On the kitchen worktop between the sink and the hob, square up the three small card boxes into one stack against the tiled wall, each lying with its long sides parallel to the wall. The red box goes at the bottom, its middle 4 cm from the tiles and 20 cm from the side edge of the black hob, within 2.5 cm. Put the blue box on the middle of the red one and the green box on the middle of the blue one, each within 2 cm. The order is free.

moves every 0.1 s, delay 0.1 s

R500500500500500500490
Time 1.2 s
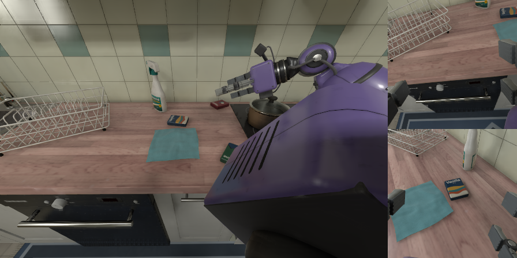C537 R529539369421546540554521582128e624554287 L414530269488551585599503512128e395562169

R502501508499501498500
R504503522499503496500
R507506535497505493500
R509509545496507490500
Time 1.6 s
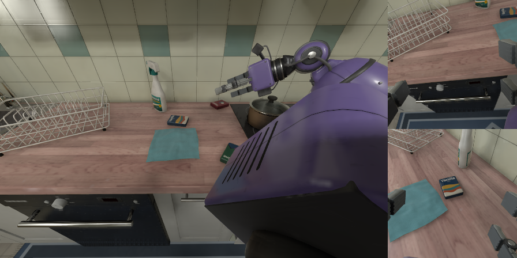C537 R531541377425552542558520579118e623548293 L414530269488551585599503512128e395562169

R510512549496508487500
R510515549495508486500
R510517549494509487500
R511518549494509487500
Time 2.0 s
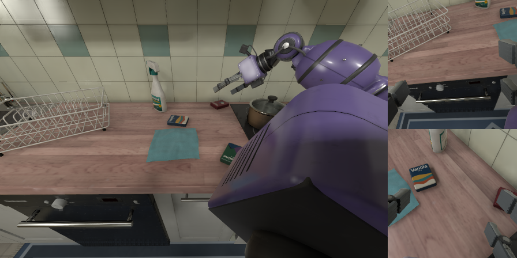C537 R535547399441568544569514571118e619533307 L414530269488551585599503513128e395562169

R511520547493509486500
R510522546492509486500
R510525546492508487500
R510527545492508488500e466493539
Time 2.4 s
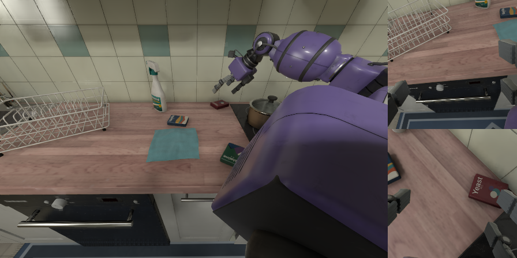C537 R539555416459581541578508562118e611523319 L414530269488551585599503513128e395562169

R509530542492508488500e464498537
R508532540492507489500
R508533535493506490500
R506532528494505492500
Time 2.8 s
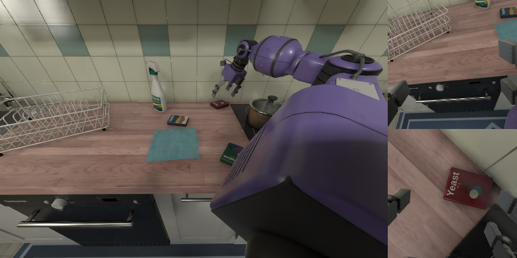C537 R544570436478592531585502552118e590519339 L414530269488551585599503513128e395562168

R505527519496503495500
R503520512499502497500
R502512506
R501505502
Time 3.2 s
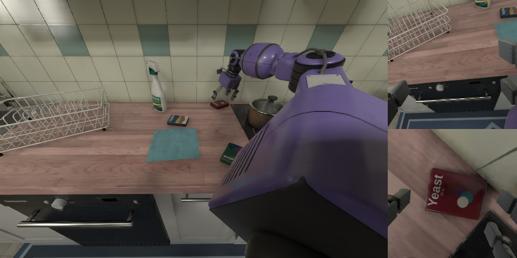C537 R545579442484595528587500549118e582519344 L414530269488552585599503513128e395562168

R500501500500500500500
R500500500
hold
hold
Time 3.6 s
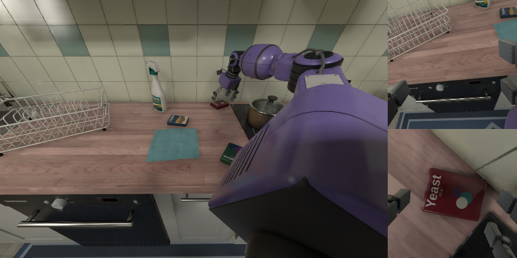C537 R545579442484595528587500549118e582519345 L414530269488551585599503512128e395562169

R501504500
R503510500
R503512499
R501509500
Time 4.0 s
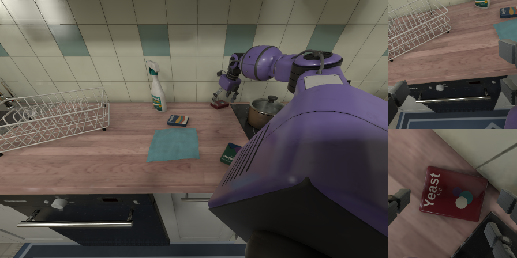C537 R546582442484595528587500549118e582519345 L414530269488551585599503512128e395562169

R501506500
hold
hold
R500500500500500500479
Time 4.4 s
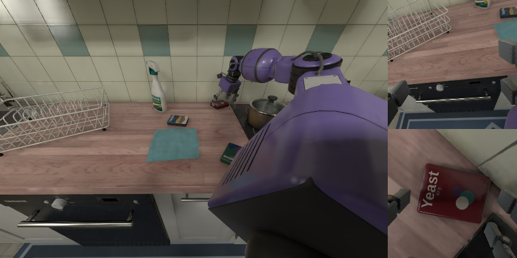C537 R546584442484595528587500549118e582520344 L414530269488551585599503512128e395562169

hold
hold
hold
hold
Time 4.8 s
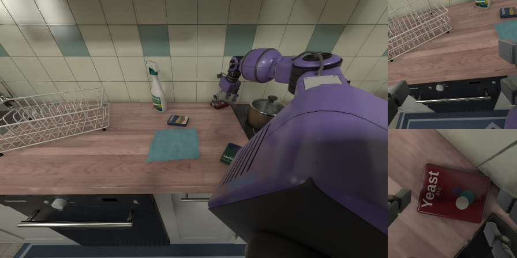C537 R546584442484595528587500549112e582520344 L414530269488551585599503512128e395562169

hold
hold
R500494500
R500486500500500500497
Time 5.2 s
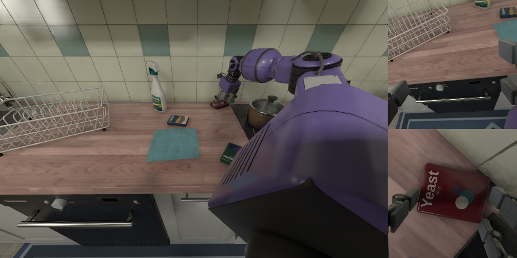C537 R546583442484595528587500549099e583520344 L414530269488552585599503512128e395562168

R500482500
R500484500
R500490500
R500496500
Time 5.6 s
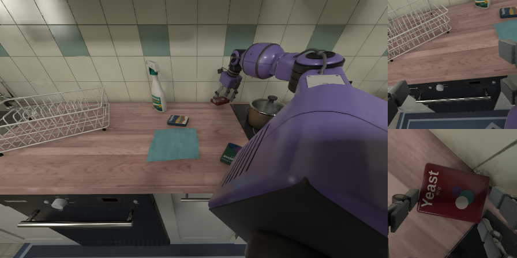C537 R546577442484595528587500549099e582519344 L414530269488551585599503512128e395562169

hold
hold
hold
hold
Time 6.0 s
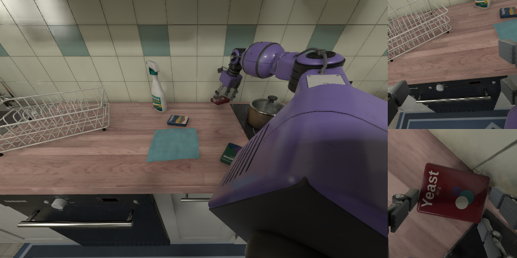C537 R546577442484595528587500549099e583519344 L414530269488551585599503512128e395562169

R491493498500505500500
R482487497500510500500
R473488495500513500500
R469493494500515500500
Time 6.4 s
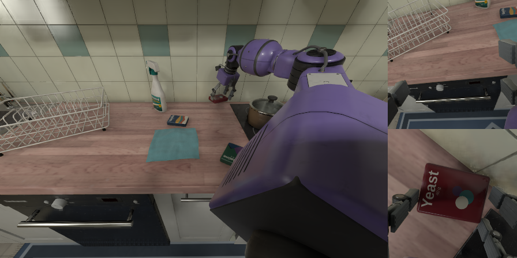C537 R540573441487595530593500538099e581517345 L414530269488551585599503513128e395562169

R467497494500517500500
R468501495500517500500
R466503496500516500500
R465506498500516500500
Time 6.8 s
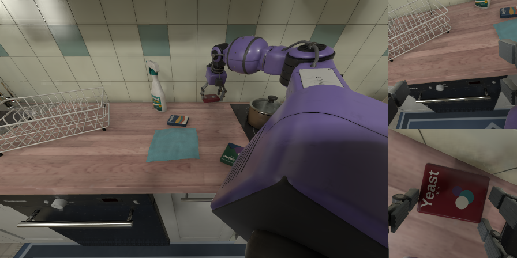C537 R525573438496595532599500513099e574515348 L414530269488552585599503513128e395562169

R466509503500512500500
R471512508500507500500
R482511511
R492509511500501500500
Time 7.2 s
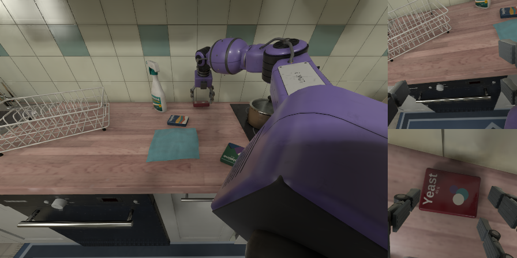C537 R513577441500595532600500501096e561513352 L414530269488552585599503513128e395562168

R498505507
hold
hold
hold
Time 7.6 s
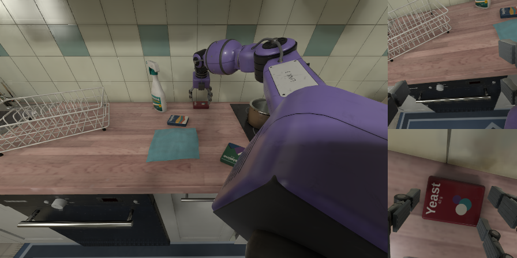C537 R512579443500595532600500500096e558513353 L414530269488551585599503513128e395562169

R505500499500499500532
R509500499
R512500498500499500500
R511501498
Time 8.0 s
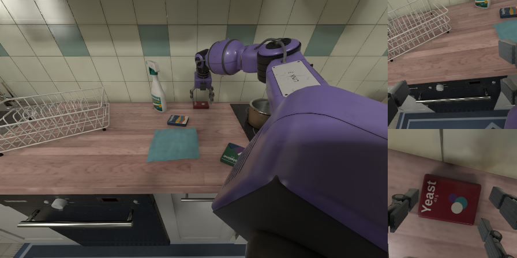C537 R515579443500595532600500501113e561513352 L414530269488551585599503512128e395562168

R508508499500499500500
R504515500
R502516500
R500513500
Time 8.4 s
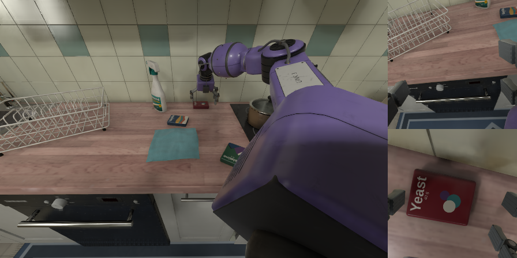C537 R518584442500595532600500502128e563514352 L414530269488552585599503512128e395562168

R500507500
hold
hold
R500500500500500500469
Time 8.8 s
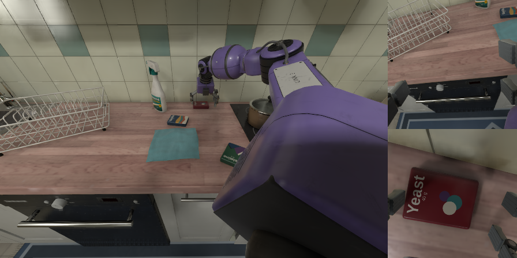C537 R518585442500595532600500502128e562514352 L414530269488551585599503512128e395562169

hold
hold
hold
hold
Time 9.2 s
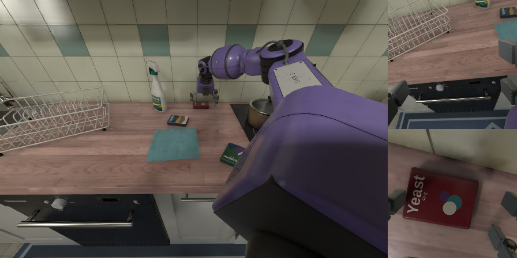C537 R517585442499595533600501503119e562514352 L414530269488551585599503512128e395562169

R504503501500500499500
hold
R508509502
R507507502
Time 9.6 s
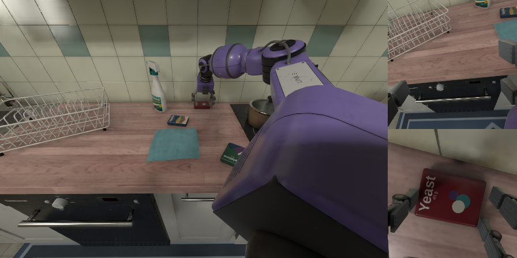C537 R516583442496594533600503503099e564514352 L414530269488551585599503512128e395562169

R507499502
R507491502
R503486501
R500486500
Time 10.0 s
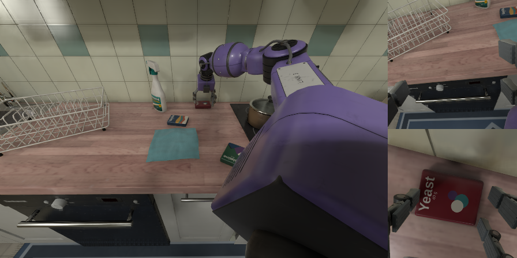C537 R518581442498595532600501503097e564514351 L414530269488552585599503512128e395562168

R500491500
hold
hold
hold
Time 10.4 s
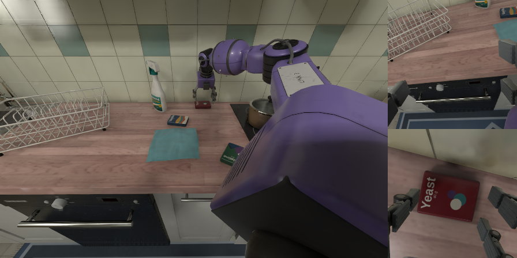C537 R518578442499595533600500503097e564513351 L414530269488551585599503512128e395562168

R498500500500500500531
R497500501
R497500501
R498502501500499500500
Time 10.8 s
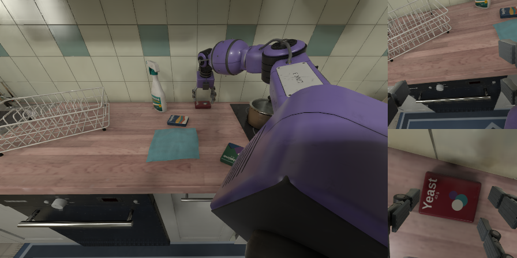C537 R517578443499595532600500503107e563513352 L414530269488552585599503513128e395562168

R499509501
R500516501
R500518500
R499515500
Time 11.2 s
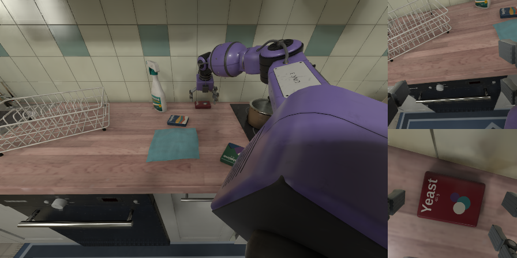C537 R517583443499595532600500504128e561514352 L414530269488552585599503512128e395562168

R500508500
hold
hold
R500500500500500500469
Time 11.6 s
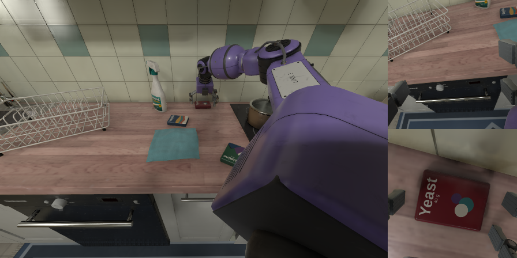C537 R517586443499595532600500504128e561514352 L414530269488551585599503512128e395562169

hold
hold
hold
hold
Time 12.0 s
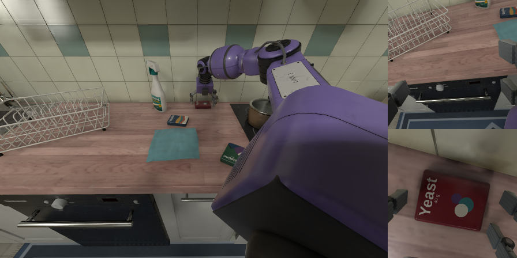C537 R517586443499595532600500504108e561514352 L414530269488551585599503512128e395562169

hold
R500499500
R500492500
R500484500500500501497
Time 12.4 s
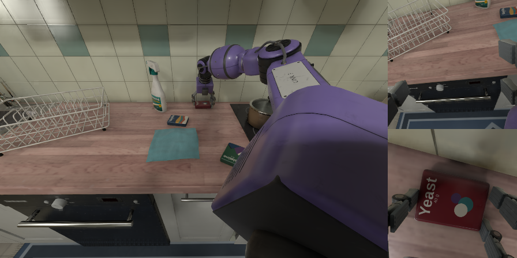C537 R517584443499595533600500504099e561514352 L414530269488552585599503512128e395562168

R500482500
R500485500500500500500
R500492500
hold
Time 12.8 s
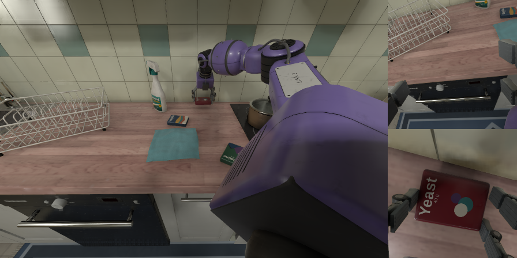C537 R517578443499595532600500504099e562513352 L414530269488551585599503512128e395562169

hold
hold
hold
hold
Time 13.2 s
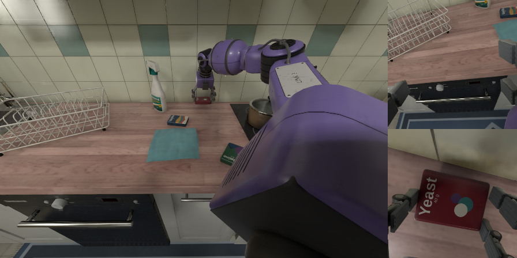C537 R517578443499595532600500504099e562513352 L414530269488551585599503512128e395562169

R495502503500502500500
R490503505500503500500
R490504506
R495505506501501499500
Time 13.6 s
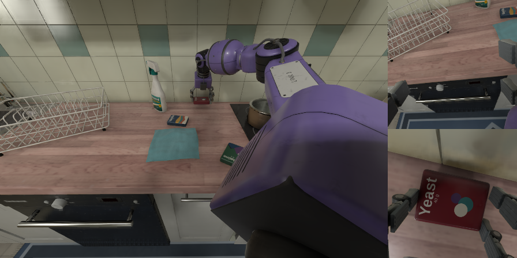C537 R514579445500595532600500501099e557513353 L414530269488552585599503513128e395562168

R498503504
hold
hold
R500505503499500501500
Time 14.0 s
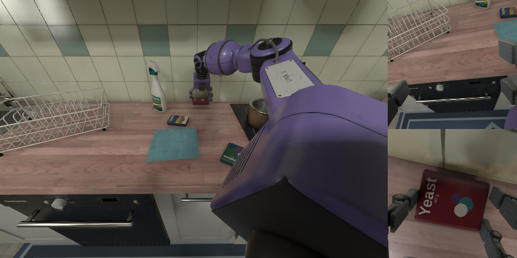C537 R513580446500594533600499500099e556513353 L414530269488551585599503513128e395562168

R500511506
R500512505
R500510502
R500505501
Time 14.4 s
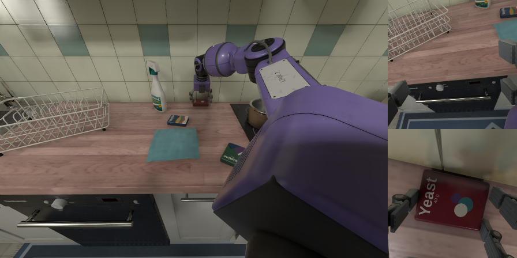C537 R513585448500595532600500500099e552513354 L414530269488552585599503513128e395562168

R500502500500501500529
R500501500
R500501500500500500500
hold
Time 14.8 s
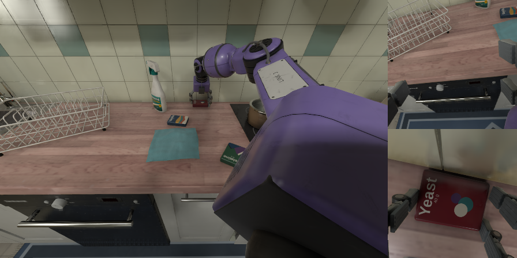C537 R513585448500595532600500500107e552513354 L414530269488551585599503513128e395562169

hold
hold
hold
hold
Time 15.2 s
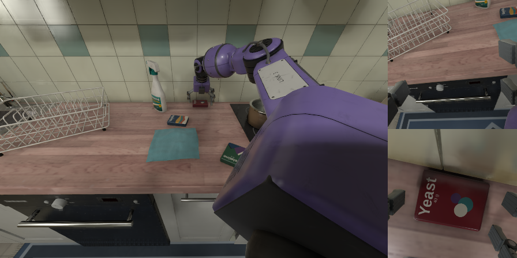C537 R513586448500595532600500500128e552513354 L414530269488551585599503512128e395562169

R499490491
R497480480
R493474470500501500500
R489473464500502500500
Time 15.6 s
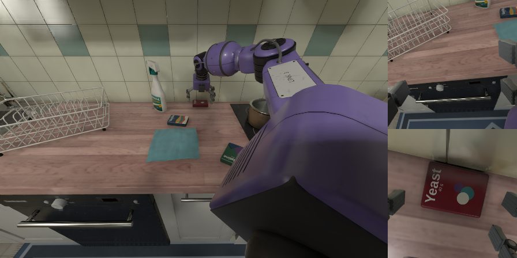C537 R511578440500595532600500499128e561513352 L414530269488551585599503512128e395562169

R483475462499503500500
R479479460499504500500
R475484459499504500500
R473488459499505499500
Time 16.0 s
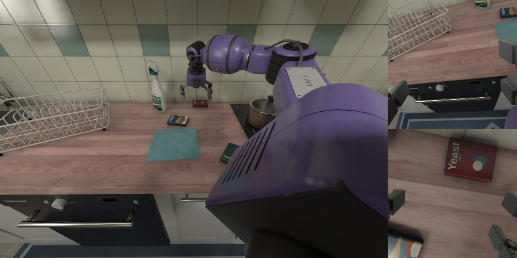C537 R503569423501594533600501494128e568515350 L414530269488552585599503512128e395562169

R471495459499505499500
R469501460499504500500
R469509461499504500500
R471515463499504500500
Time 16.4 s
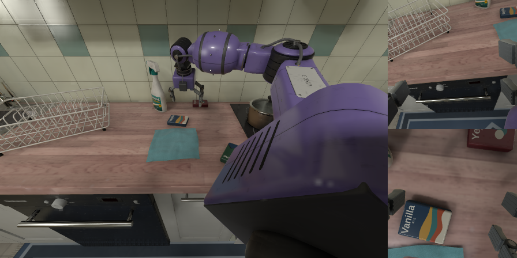C537 R490569406504594533599500487128e564514351 L414530269488552585599503513128e395562169

R476522470499504500500
R482525478
R490523486498501500500
R495517492
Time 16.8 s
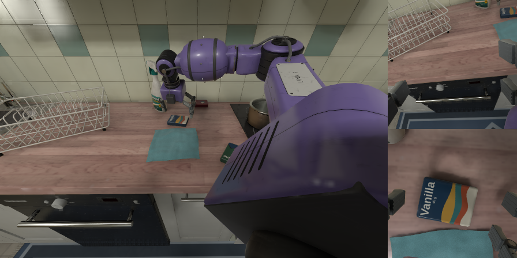C537 R482578396506595532598500483128e559512352 L414530269488552585599503513128e395562168

R498509497
hold
R500500500500500500500
hold
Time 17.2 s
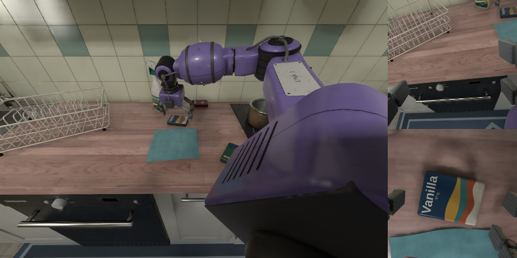C537 R481581395506595531598500483128e558512353 L414530269488551585599503513128e395562168

R500501500500500500484
R499506500
R499511500
R500511501500501500500
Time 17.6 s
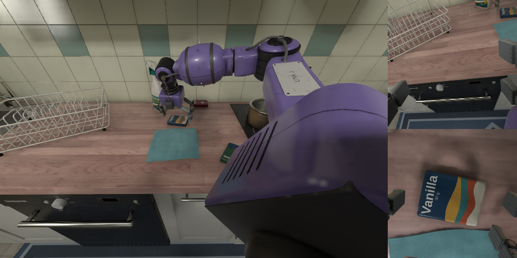C537 R481583395506595531598500482128e558512353 L414530269488551585599503513128e395562169

R500509500
hold
hold
hold
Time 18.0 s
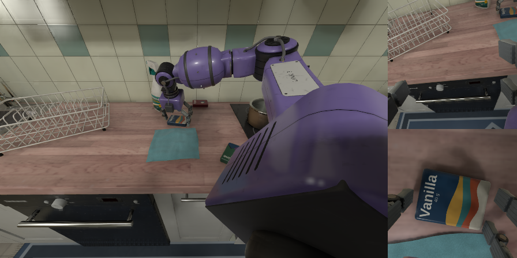C537 R481585395506595531598500482112e557512353 L414530269488551585599503512128e395562169

R500500500500500500485
hold
hold
hold
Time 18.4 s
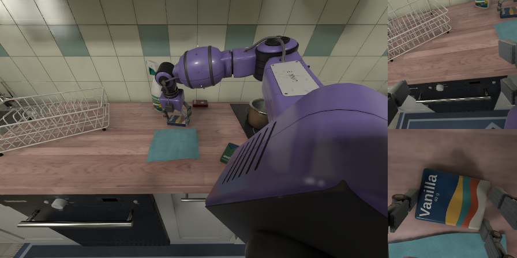C537 R481585395506595531598500482099e557512353 L414530269488551585599503512128e395562169

R500496500
R500487500500500500497
R500482500
R500483500
